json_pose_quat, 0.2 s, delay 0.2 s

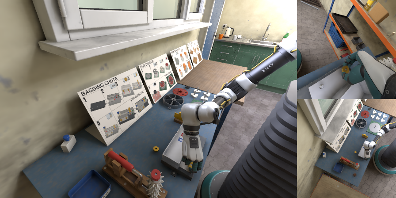R 428 -314 48, 0 -1 -100, 69 73 -1, 19, tips 15 32 123, 24 65 125, 6 67 125, -10 40 59, -21 40 53. Base. Camera 798 -218 586, -59 -59 -55, -73 69 4
{"arm": {"position": [0.428, -0.314, 0.048], "rotation": [0.000, 0.370, 0.929, -0.004], "gripper": 0.019, "thumb": [0.015, 0.032, 0.123], "index": [0.024, 0.065, 0.125], "middle": [0.006, 0.067, 0.125], "ring": [-0.010, 0.040, 0.059], "little": [-0.021, 0.040, 0.053]}, "base": [0.000, 0.000, 0.000]}

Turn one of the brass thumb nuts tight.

{"arm": {"position": [0.429, -0.315, 0.049], "rotation": [0.002, 0.404, 0.915, -0.001], "gripper": 0.004, "thumb": [0.018, 0.055, 0.114], "index": [0.022, 0.052, 0.121], "middle": [0.005, 0.055, 0.120], "ring": [-0.010, 0.041, 0.057], "little": [-0.021, 0.042, 0.051]}}
